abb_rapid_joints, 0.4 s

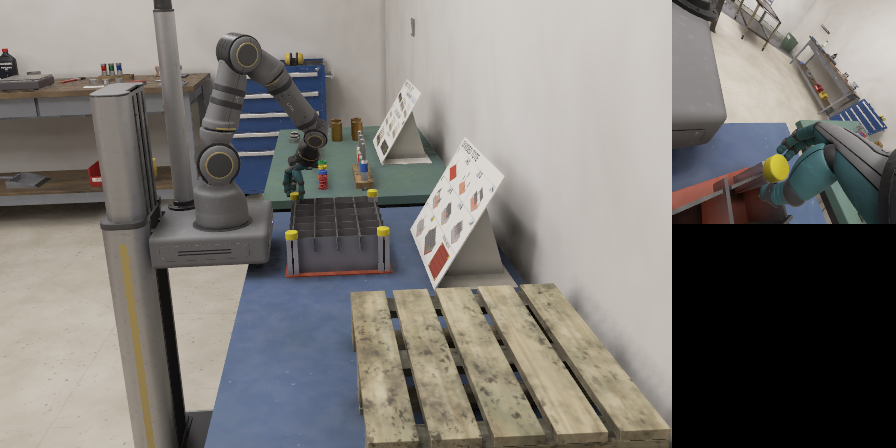R joints -13 9 20 134 47 48 -126, 240 235 890, 1 -1 -100, -54 84 -2, 42, tips 12 12 105, 20 66 105, 5 67 105. Torso joints 532. Base. Camera 287 -1682 1444, 3 95 -32, 100 -5 -3
MoveAbsJ [-12.6,9.5,19.9,133.5,46.7,48.4,-125.8], vmax, fine, tool0;
g_MoveTo 42.0;
Set_thumb [12.4,11.9,104.7];
Set_index [20.2,66.4,105.4];
Set_middle [5.5,66.6,104.8];
Set_torso [531.5];
Set_base [0.0,0.0,0.0];

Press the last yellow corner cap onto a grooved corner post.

MoveAbsJ [-12.4,3.0,19.8,132.2,44.8,54.8,-120.5], vmax, fine, tool0;
g_MoveTo 42.8;
Set_thumb [12.4,10.9,104.6];
Set_index [20.1,67.1,105.4];
Set_middle [5.5,66.7,104.7];
Set_base [0.2,0.1,0.0];
